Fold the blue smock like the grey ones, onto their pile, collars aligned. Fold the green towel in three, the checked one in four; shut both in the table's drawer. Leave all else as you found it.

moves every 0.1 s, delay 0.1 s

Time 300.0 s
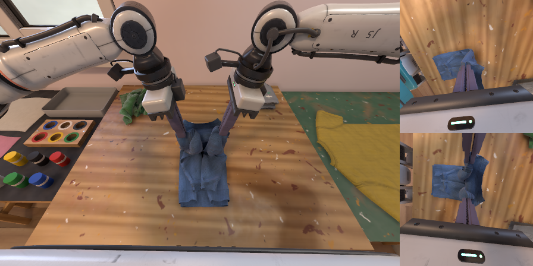C550 R515584318482598501501499600002e597513289 L485584316518598501501499600003e403535295

R501522477499500500500 L502522476
R502522477 L501522476
R501522477 L501522477
R501520479 L501521479
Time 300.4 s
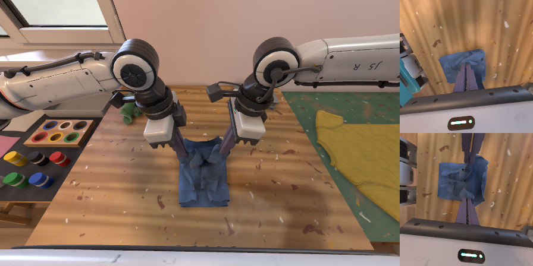C551 R516594307482598500501500600002e600517288 L486594305518598500501499600003e401540294

R501518482 L501519482
R501514486e500502500 L501514486
R501510490 L500510489
R500505495 L500505494
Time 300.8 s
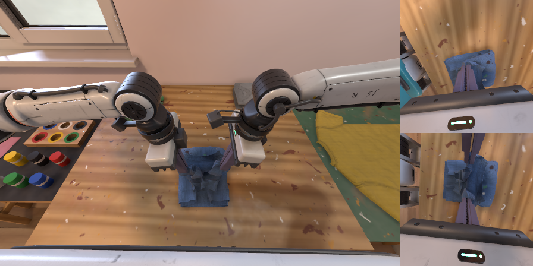C551 R516602299482598500501500600002e601519288 L486602297518598500501500600003e400545293

hold
hold
hold
hold
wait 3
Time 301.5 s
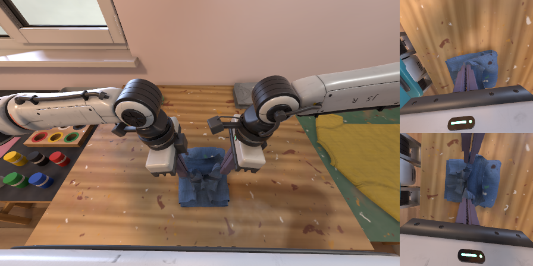C551 R516603298482598500501500600002e601520288 L486603296518598500501500600003e400545293

hold
R501504496 L500504497
R501509492 L500508493e499501499
R501511491 L500510492
R500509492 L500509492
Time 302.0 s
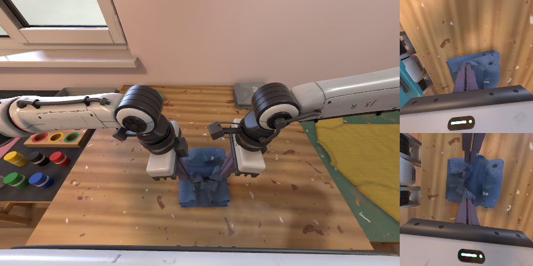C551 R517606296482598500501500600002e602521288 L487606294518598500501500600003e400546293

R500506495 L500506495
hold
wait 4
R501500499500500500510 L500500499500500500510
R501500499500500499509 L500500499500500500507
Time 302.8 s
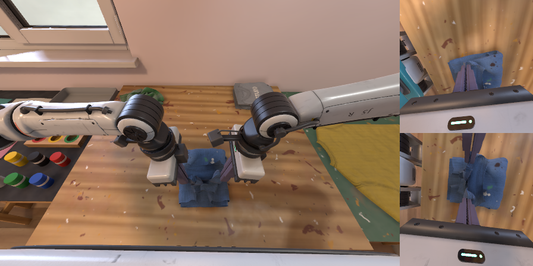C551 R517608294482598500501500600002e602522288 L487608292518598500501500600003e400547292

R500500498 L500500497
R500500497500500500518 L500500496500500500512
R501500495 L500500496
R501499495500500500514 L499498496500500500514
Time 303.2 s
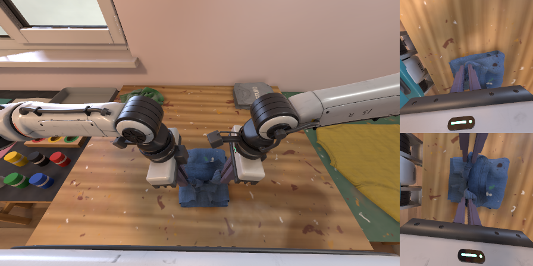C551 R517608293482598500501500600011e601522289 L487608291518598500501500600010e400547292

R504492495 L496491495
R508483495 L492483495500500500517
R513478495 L487478495
R516477496500500500504 L483477496
